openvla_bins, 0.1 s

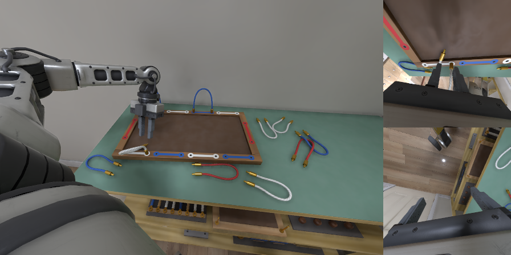R 387 211 132, 0 75 66, -34 -62 71, 110. L -172 24 539, -13 95 28, 92 22 -32, 28. Base. Head 35 41. Camera 1300, 0 -75 -66

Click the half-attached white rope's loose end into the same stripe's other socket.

128 128 128 128 128 128 255 126 126 128 141 132 124 64 128 128 128 128 128
